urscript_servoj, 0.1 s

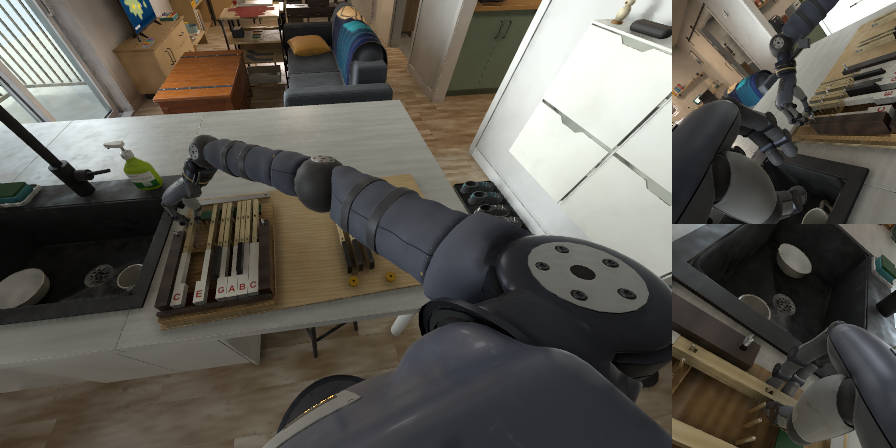R joints 74 -2 -75 28 100 -55 -47, 684 53 970, -5 7 -100, 41 91 4, 7, tips 15 34 124, 24 56 126, 6 57 125, -11 43 56, -22 42 51. L joints 56 75 -53 79 141 -72 -77, 520 381 1132, 16 -41 -90, -32 84 -44, 27, tips 15 -26 124, 24 -68 125, 6 -68 125, -10 -40 66, -21 -39 60. Torso joints 794. Base. Camera 113 -41 1498, 51 -34 -79, -55 -83 0
servoj([1.2835, -0.0294, -1.3103, 0.4973, 1.7398, -0.9595, -0.8148]) # right
rq_move(236) # right
set_thumb([0.015, 0.034, 0.124]) # right
set_index([0.024, 0.056, 0.126]) # right
set_middle([0.006, 0.057, 0.125]) # right
set_ring([-0.011, 0.043, 0.056]) # right
set_little([-0.022, 0.042, 0.051]) # right
servoj([0.9860, 1.3124, -0.9220, 1.3837, 2.4663, -1.2541, -1.3408]) # left
rq_move(183) # left
set_thumb([0.015, -0.026, 0.124]) # left
set_index([0.024, -0.068, 0.125]) # left
set_middle([0.006, -0.068, 0.125]) # left
set_ring([-0.010, -0.040, 0.066]) # left
set_little([-0.021, -0.039, 0.060]) # left
set_torso([0.794])
set_base([0.000, 0.000, 0.0000])

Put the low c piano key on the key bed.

servoj([1.2839, -0.0304, -1.3101, 0.4954, 1.7402, -0.9606, -0.8156]) # right
rq_move(225) # right
set_thumb([0.015, 0.032, 0.124]) # right
set_index([0.023, 0.059, 0.126]) # right
set_middle([0.006, 0.059, 0.125]) # right
set_ring([-0.011, 0.043, 0.055]) # right
set_little([-0.022, 0.042, 0.050]) # right
set_thumb([0.015, -0.026, 0.125]) # left
set_base([0.000, 0.000, 0.0001])
